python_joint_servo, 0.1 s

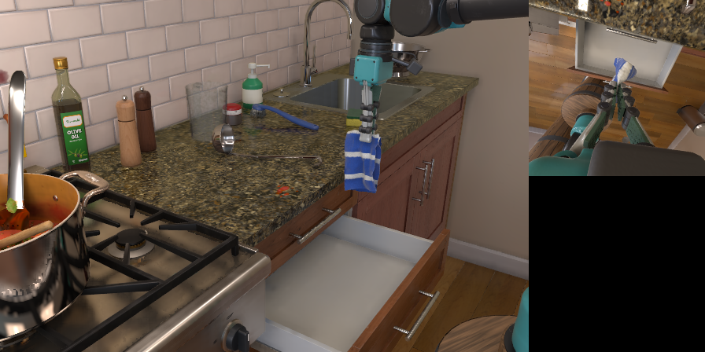R joints -9 -5 99 3 91 -15, 652 43 1068, -3 5 -100, 41 -91 -5, 3. Camera -126 761 1414, 79 -47 -39, -51 -86 0
arm.servo_j([-0.158, -0.083, 1.722, 0.049, 1.588, -0.267])
arm.gripper.move(0.003)

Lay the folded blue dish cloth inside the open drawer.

arm.gripper.move(0.000)
